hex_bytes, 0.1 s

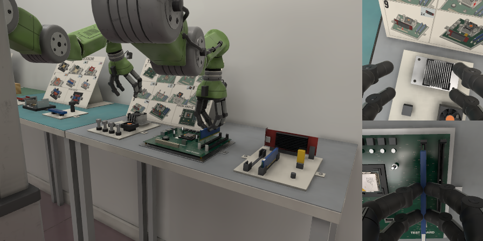R 96 241 860, 0 100 -1, 83 0 -56, 0, tips 18 -6 145, 18 9 146, -18 8 145, -18 -7 145. L -213 171 1126, 18 90 39, 91 0 -42, 70, tips 18 43 147, 18 -43 146, -18 -42 147, -18 43 146. Base. Camera 1192, 0 25 97, 100 -1 0

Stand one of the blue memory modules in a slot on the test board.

800805800800800800FFF8008008008008008008008008008008008007FE8047FC80080080072D800800800800800800800800800800800800800800800
